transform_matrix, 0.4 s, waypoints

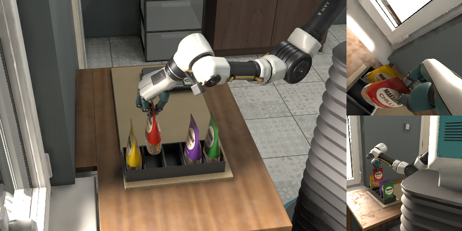R 602 -339 216, -10 -23 -97, 93 -36 -1, 0, tips 15 38 125, 22 53 126, 4 52 124, -12 50 122, -27 49 109. Base. Camera 1182 538 991, -48 -64 -60, -81 58 2
matrix: 0.343 0.934 -0.096 0.602 0.906 -0.356 -0.230 -0.339 -0.250 -0.008 -0.968 0.216; gripper: 0.000; thumb: 0.015 0.038 0.125; index: 0.022 0.053 0.126; middle: 0.004 0.052 0.124; ring: -0.012 0.050 0.122; little: -0.027 0.049 0.109
base: 0.000 0.000 0.000

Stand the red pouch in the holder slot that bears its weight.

matrix: 0.342 0.935 -0.100 0.604 0.903 -0.356 -0.240 -0.335 -0.259 -0.008 -0.966 0.166; thumb: 0.015 0.053 0.119; index: 0.020 0.044 0.123; middle: 0.004 0.051 0.123; ring: -0.012 0.049 0.121; little: -0.028 0.050 0.110
